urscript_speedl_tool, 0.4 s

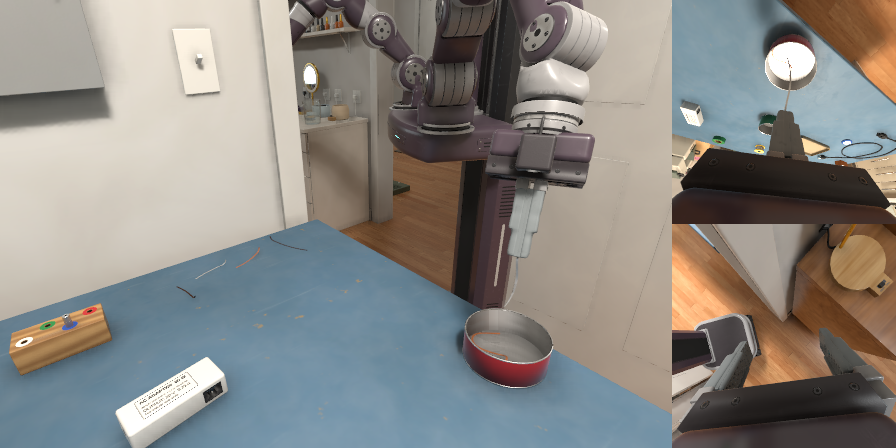R -214 208 1145, -3 91 -42, -100 -2 3, 94. L 194 204 371, -22 91 -35, 85 0 -53, 0. Base. Camera 1148, -2 41 91, 100 5 0

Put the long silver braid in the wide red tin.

speedl(in_tool([0.000, 0.000, 0.000, 0.00, 0.00, 0.00]), a=5) # right
rq_move(0) # right
speedl(in_tool([0.018, 0.009, 0.101, 0.00, 0.00, 0.00]), a=5) # left
rq_move(253) # left
set_base([0.000, 0.000, 0.000])
